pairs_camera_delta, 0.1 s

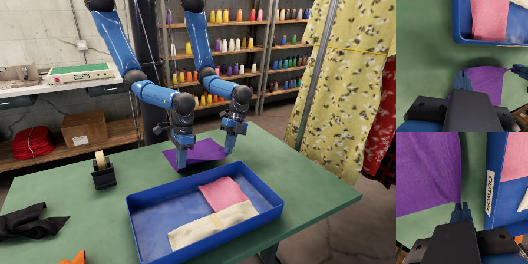R -62 116 798, -7 95 32, 44 32 -84, 6. L 120 72 873, -23 97 12, -92 -17 -36, 2. Base. Camera 548, -1 -87 -49

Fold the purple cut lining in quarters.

R: position x=+6 y=+11 z=-3 rotation rx=+0.1 ry=+0.2 rz=+0.5 grip=-1 | L: position x=+6 y=+11 z=-3 rotation rx=+2.9 ry=-3.0 rz=+1.1 grip=+1 | base forward=+0 left=+0 turn_left=+0.0
